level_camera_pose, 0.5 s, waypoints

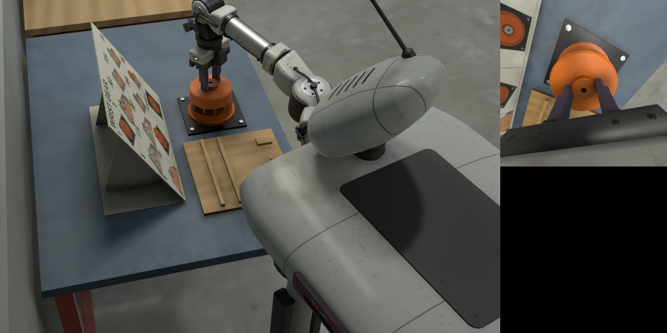R -86 1103 1506, 0 100 0, 58 0 82, 39. Base. Camera 1208, 1 68 73, 100 -2 0
R478776627500600500558500582039 B500500500

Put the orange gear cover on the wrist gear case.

R478779627500600500557500582029
